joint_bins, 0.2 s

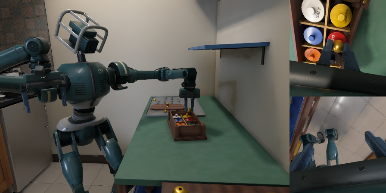R joints 115 62 -86 114 -68 109 -125, 372 -272 270, 0 0 -100, 0 -100 0, 110. L joints 63 79 -58 99 87 -97 -22, 408 458 107, -1 0 -100, 64 77 -1, 23. Torso joints 310. Base. Camera 1141 -403 443, -78 58 -22, 60 79 -5

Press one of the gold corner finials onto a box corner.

128 128 128 128 128 128 128 255 146 90 120 98 113 117 135 1 128 128 128 128
